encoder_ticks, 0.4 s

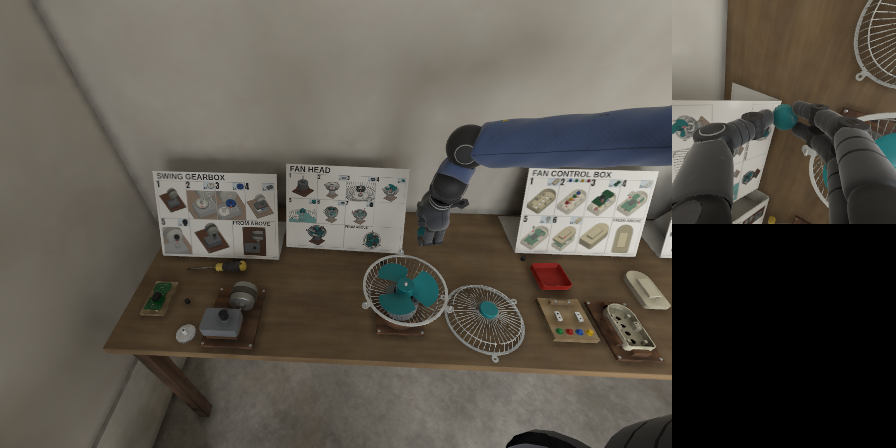R joints 95 62 -115 114 -62 -25 -36, 729 -438 199, 33 -10 -94, -94 10 -34, 22, tips 0 -24 176, 15 20 178, -15 21 178. Torso joints 898. Base. Camera 136 -28 897, 69 -16 -71, -23 -97 0
3128,2753,739,3342,1345,1764,1643,22,0,-24,176,15,20,178,-15,21,178,898,0,0,2048

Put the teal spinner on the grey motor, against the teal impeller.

3180,2719,712,3417,1271,1878,1389,7,0,-4,168,15,4,172,-15,4,172,891,0,0,2048
